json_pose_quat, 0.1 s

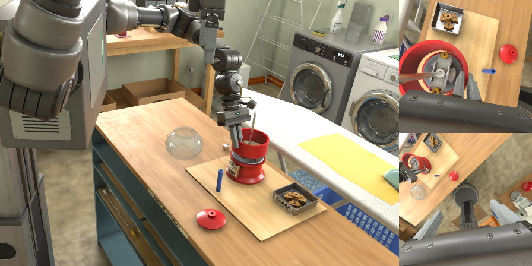R 380 -77 579, 0 0 -100, 0 -100 0, 110. L 556 237 154, 21 -37 -91, -87 -50 0, 7. Base. Camera 283 -896 828, 11 87 -49, 99 -7 8
{"right": {"position": [0.380, -0.077, 0.579], "rotation": [0.000, 1.000, 0.000, 0.000], "gripper": 0.110}, "left": {"position": [0.556, 0.237, 0.154], "rotation": [0.110, 0.845, -0.489, 0.187], "gripper": 0.007}, "base": [0.000, 0.000, 0.000]}

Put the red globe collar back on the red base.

{"right": {"position": [0.379, -0.077, 0.579]}, "left": {"position": [0.556, 0.237, 0.143], "rotation": [0.108, 0.845, -0.488, 0.189], "gripper": 0.000}}
